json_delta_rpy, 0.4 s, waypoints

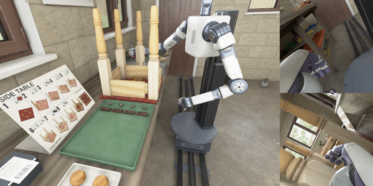R 503 -341 976, -57 78 26, 81 59 0, 80, tips 15 -1 125, 21 94 126, 4 94 126, -12 95 122, -27 96 107. L 168 90 559, -12 -31 -94, 15 93 -33, 34, tips 15 -22 124, 21 -72 126, 4 -71 125, -13 -72 122, -27 -74 109. Base. Camera 677 1096 1284, -11 -87 -47, -99 15 -3

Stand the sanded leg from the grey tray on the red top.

{"right": {"position": {"x": -23.8, "y": 31.5, "z": 10.4}, "rotation": {"roll": 0.0, "pitch": -0.1, "yaw": 0.4}, "thumb": {"thumb_x": 0.1, "thumb_y": 0.1, "thumb_z": 0.0}, "index": {"index_x": 0.0, "index_y": 0.2, "index_z": 0.0}, "middle": {"middle_x": 0.1, "middle_y": 0.2, "middle_z": 0.0}, "ring": {"ring_x": 0.0, "ring_y": 0.2, "ring_z": 0.0}, "little": {"little_x": 0.0, "little_y": 0.2, "little_z": 0.2}}, "left": {"position": {"x": -0.3, "y": -0.1, "z": 0.1}, "thumb": {"thumb_x": 0.0, "thumb_y": 0.5, "thumb_z": 0.0}, "index": {"index_x": 0.2, "index_y": -0.2, "index_z": 0.0}, "middle": {"middle_x": 0.0, "middle_y": -0.1, "middle_z": 0.0}, "ring": {"ring_x": 0.1, "ring_y": 0.5, "ring_z": 0.1}, "little": {"little_x": -0.1, "little_y": 0.5, "little_z": 0.0}}, "base": {"forward": 0.1, "left": 0.1, "turn_left": 0.0}}
